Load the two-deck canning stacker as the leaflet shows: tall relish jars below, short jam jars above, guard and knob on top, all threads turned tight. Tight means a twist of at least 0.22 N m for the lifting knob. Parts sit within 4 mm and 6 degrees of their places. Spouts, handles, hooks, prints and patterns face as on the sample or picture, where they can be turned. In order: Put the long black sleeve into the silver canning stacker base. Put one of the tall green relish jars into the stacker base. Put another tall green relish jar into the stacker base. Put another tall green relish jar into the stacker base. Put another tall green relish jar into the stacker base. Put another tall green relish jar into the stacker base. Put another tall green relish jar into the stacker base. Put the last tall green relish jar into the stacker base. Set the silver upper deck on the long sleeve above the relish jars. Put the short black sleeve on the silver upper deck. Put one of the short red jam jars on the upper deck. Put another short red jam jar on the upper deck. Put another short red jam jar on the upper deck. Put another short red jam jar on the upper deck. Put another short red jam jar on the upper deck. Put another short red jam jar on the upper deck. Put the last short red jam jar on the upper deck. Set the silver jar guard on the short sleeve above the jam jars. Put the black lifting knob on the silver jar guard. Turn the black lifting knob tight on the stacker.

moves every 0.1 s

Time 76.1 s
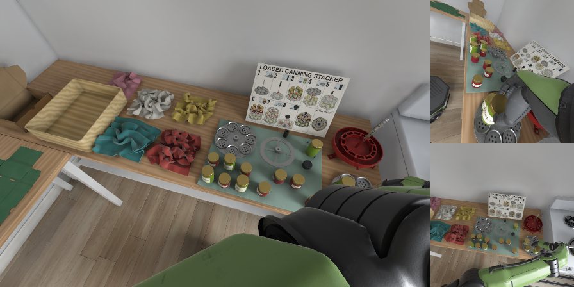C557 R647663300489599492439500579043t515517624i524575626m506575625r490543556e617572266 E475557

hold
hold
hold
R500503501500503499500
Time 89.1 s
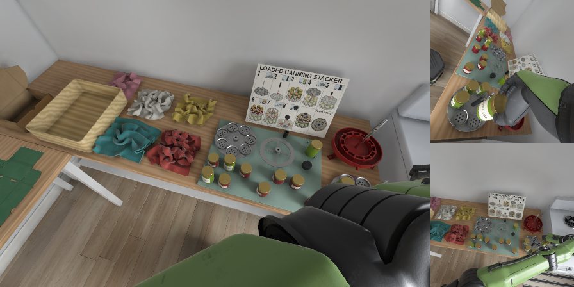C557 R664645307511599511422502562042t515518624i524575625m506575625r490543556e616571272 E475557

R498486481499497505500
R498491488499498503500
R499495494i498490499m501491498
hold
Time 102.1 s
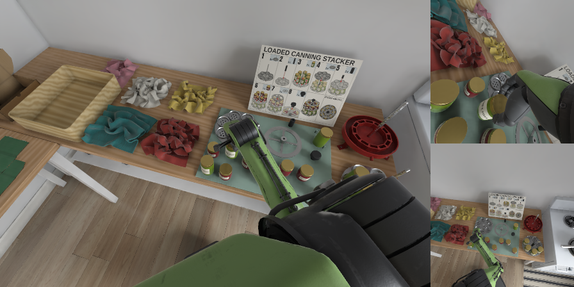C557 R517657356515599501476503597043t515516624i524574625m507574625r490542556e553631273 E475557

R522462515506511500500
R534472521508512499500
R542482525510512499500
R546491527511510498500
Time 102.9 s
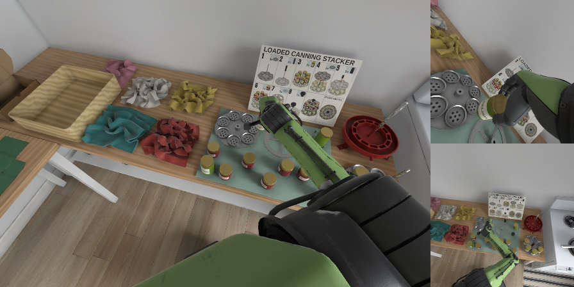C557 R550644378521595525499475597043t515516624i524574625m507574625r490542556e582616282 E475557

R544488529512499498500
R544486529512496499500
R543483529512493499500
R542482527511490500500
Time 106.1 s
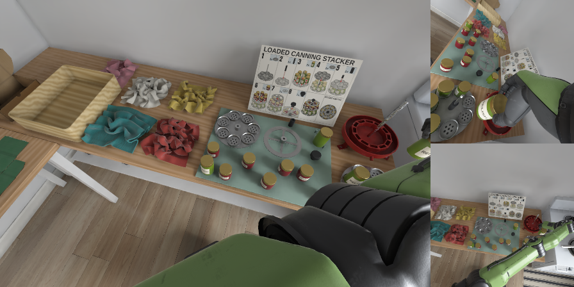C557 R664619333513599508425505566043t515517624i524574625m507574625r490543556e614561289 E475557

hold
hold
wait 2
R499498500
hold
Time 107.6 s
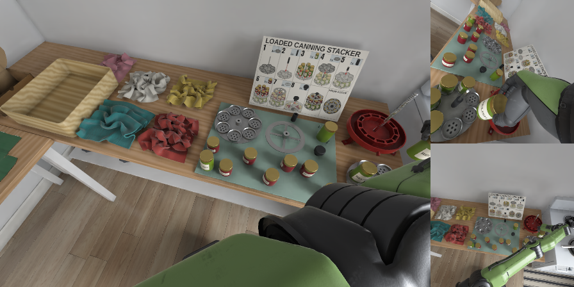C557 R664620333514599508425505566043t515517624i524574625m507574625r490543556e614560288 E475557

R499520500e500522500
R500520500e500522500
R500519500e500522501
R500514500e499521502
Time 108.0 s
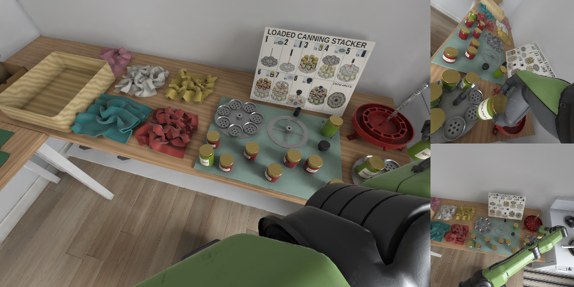C557 R664620333514599508425505566043t515517624i524574625m507574625r490543556e614560288 E475557

R499506500
hold
hold
hold
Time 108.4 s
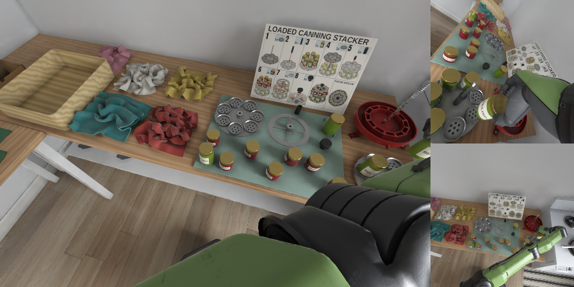C557 R664618333513599508425505566043t515517624i524574625m507574625r490543556e614560289 E475557

hold
R499506500
R498513500
R499523500501503500500
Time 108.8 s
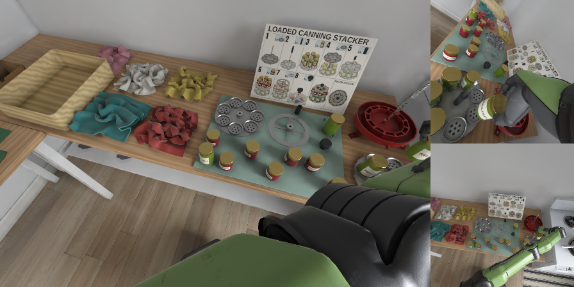C557 R664622333514599508425505566043t515517624i524574625m507574626r490543556e614561288 E475557

R499530500501506500500
R499535500500510500500
R500533501500511500500
R500527500500510500500
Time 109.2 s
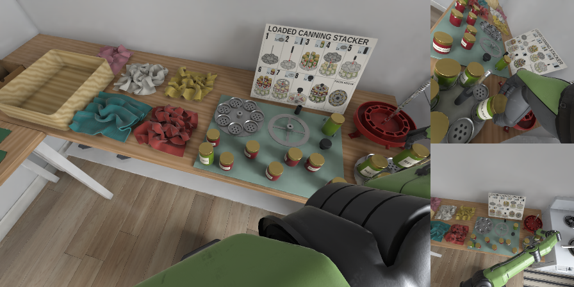C557 R664636333514599506435505576043t515517624i524574625m507574626r490543556e615564284 E475557

R500520500500508500500
R500514500500507499500
R500510500500505500500
R500507501500504500500
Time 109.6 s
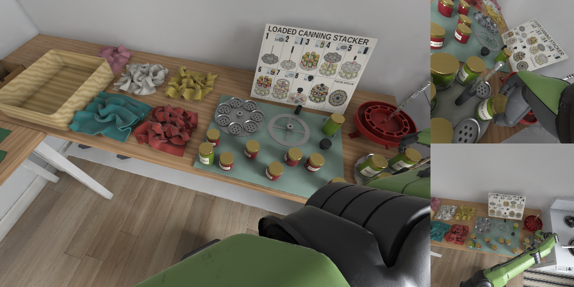C557 R664642333515599505442505581043t515517624i524574625m507574626r490543556e615565282 E475557

R500506500500503500500t501514498i499493499m499493498
R500503500t500505500i500498500m500498500
Rt500499500i500501500m500501500
R500500500500500500500t500498500i500502500m501502500
Rt500497500i500503500m500503500
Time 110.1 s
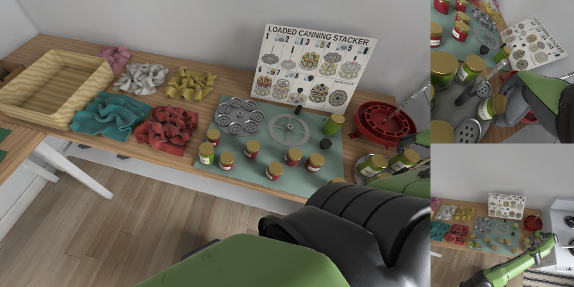C557 R664643333516599504444505583047t515514624i524576625m507576626r490543556e615566282 E475557

Rt500496500i500504500m500504500
Rt500495500i500506500m500507500r500498504
Rt500497500r500499505
Rt500499500r500499505
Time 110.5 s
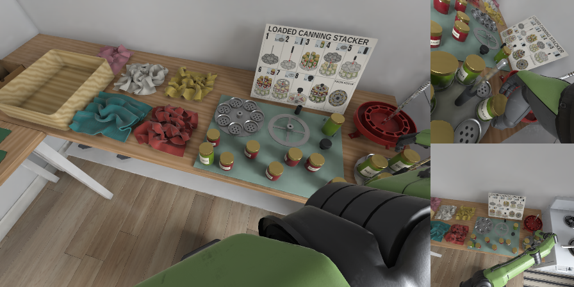C557 R664643333516599504444505583058t515510624i524582625m507582626r490542560e615566282 E475557

Rr500499505
Rr500499505
Rr500499504
hold
hold
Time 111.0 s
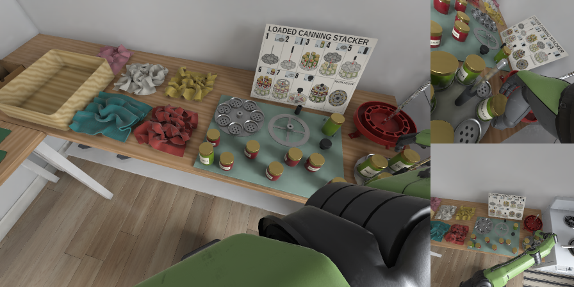C557 R664643333516599504444505583058t515510624i524582625m507583626r490540566e615566282 E475557

R500495500500498500500
R500488500500495500500t500499500i500502500m500502500
R498479501500490501500
R495472502501487501500
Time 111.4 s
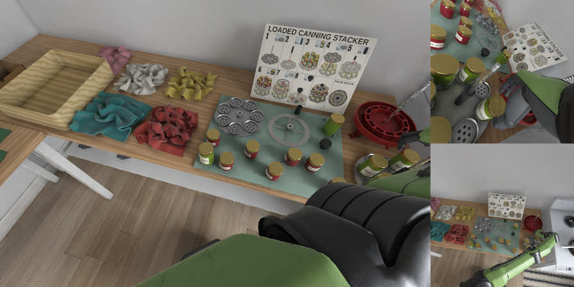C557 R664639333515599506438505578060t515510624i524584625m507584626r490540566e615565283 E475557

R485473507502485504500
R474479513503484507500
R463490520504486510500
R457501523505489512500
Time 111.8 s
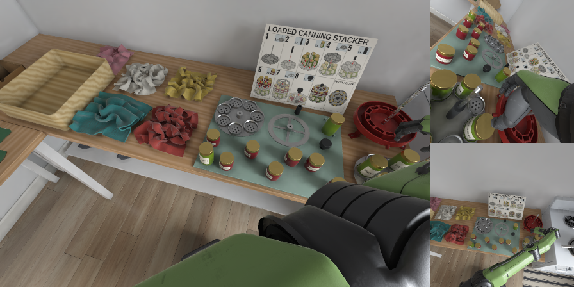C557 R654631338504599512423496564060t515509624i524584625m507585626r490540566e614562287 E475557

R453508524506491513500
R453511523506493513500
R453513522505495512500
R452513522505497511500
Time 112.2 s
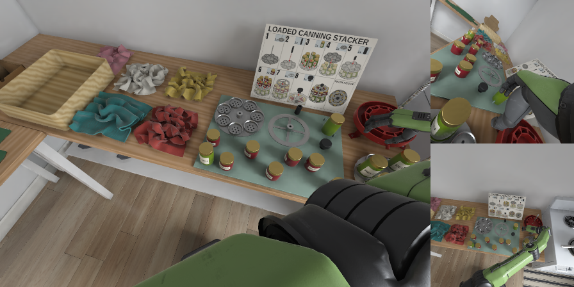C557 R634635349485597519419477554060t515509624i524584625m507585626r490540566e613563288 E475557

R452513522505498511500
R452512521505499510500
R451511520505500510500
R451511520505502510500
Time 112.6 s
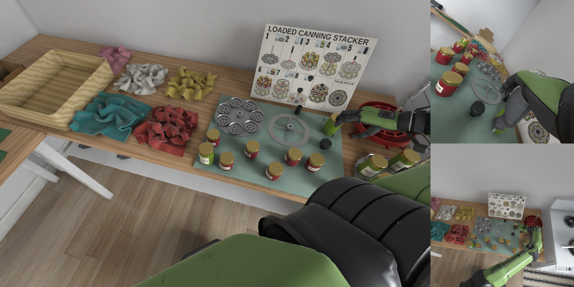C557 R613640358471592525423462551060t515509624i524584625m507585626r490540566e613567287 E475557

R450511520504503509500
R450510519504504508500
R450509519504505508500
R450507519504507508500
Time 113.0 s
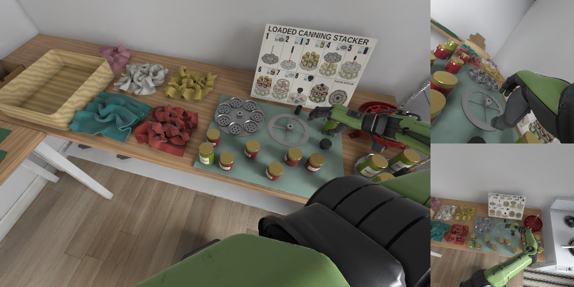C557 R592644366462587532431450552060t515509624i524584625m507585626r490540566e612573285 E475557

R449505519504508507500
R449504519503509507500
R448504519503511506500
R449503518502514506500
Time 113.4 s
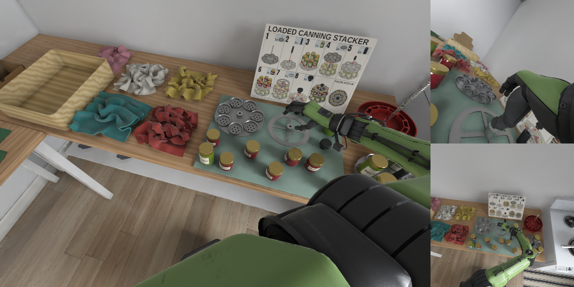C557 R571645374459581541443442558060t515509624i524584625m507585626r490540566e610582282 E475557

R451504516500516505500
R454504513499517504500
R458504509497517502500
R463503506496518502500
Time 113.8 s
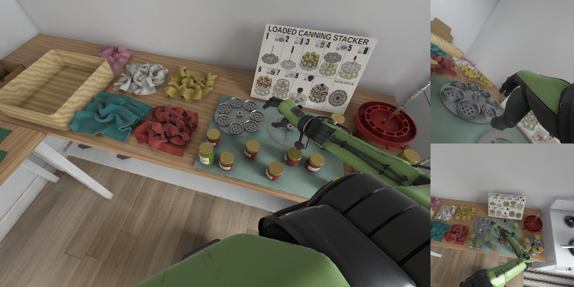C557 R552646380465580549462440570060t515509624i524584625m507585626r490540566e604595278 E475557

R467503502494518501500
R469501499493517501500
R470500495492516500500
R472497493491515500500
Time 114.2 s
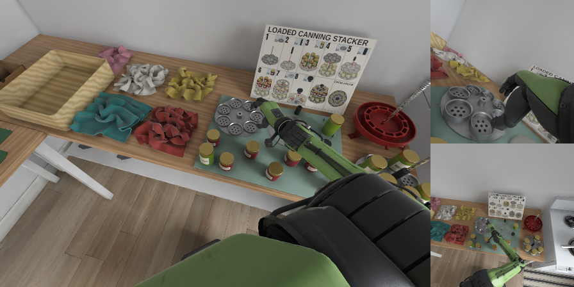C557 R539648380475584549482446582060t515509624i524584625m507585626r490540566e594609275 E475557

R474494489490515500500
R475492486489514500500
R476491483488513500500
R477491480487511500500
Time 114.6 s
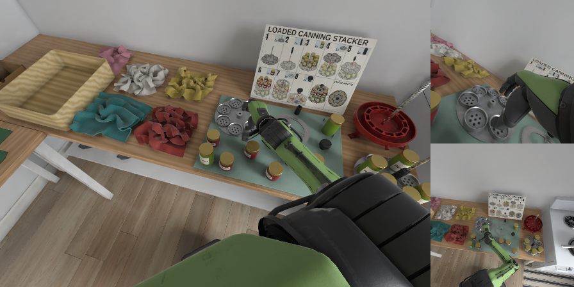C557 R529645374484591539499460592060t515509624i524584625m507585626r490540566e581619274 E475557

R478490476486510499500
R479489472485509499500
R479488468484507500500
R479487465483506500500
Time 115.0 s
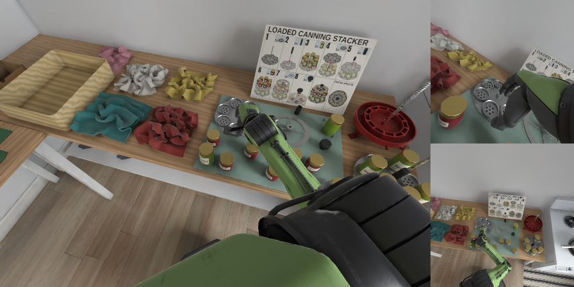C557 R520640363488597521511480597060t515509624i524584625m507585626r490540566e568626274 E475557

R480486463483504500500
R481486463483503500500
R485488466485501500500
R488489471487500500500
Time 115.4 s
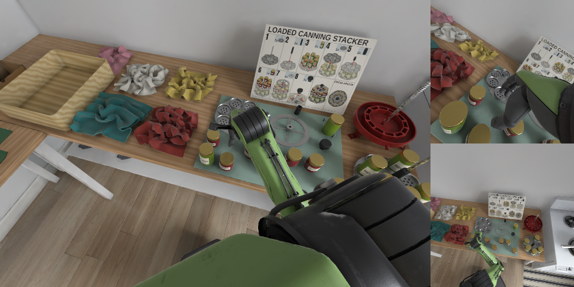C557 R513635347488599500515502599060t515509624i524584625m507585626r490540566e553630276 E475557

R492492479491500500500
R495495487494500500500
hold
R499500498
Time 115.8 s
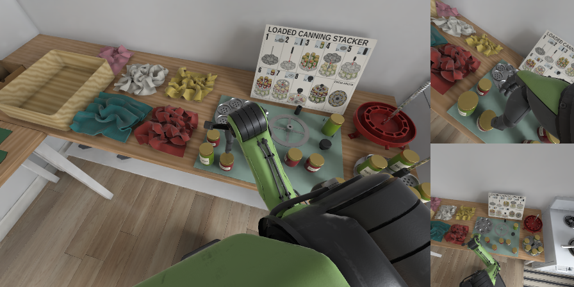C557 R511632341487599491515511598060t515509624i524584625m507585626r490540566e547631277 E475557

hold
hold
B500500501
B500500511
B500500529
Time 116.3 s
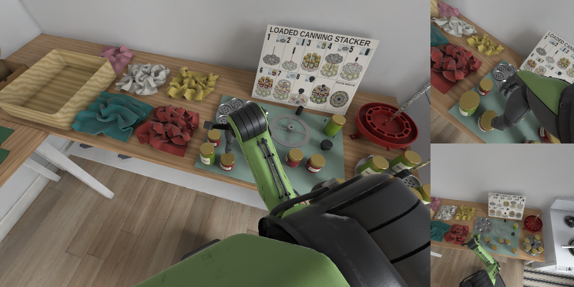C557 R511632341487599491515511598060t515509624i524584625m507585626r490540566e548631277 E475557

R499500501 B500500546
R498500501 B500500552
B500500545
B500500528
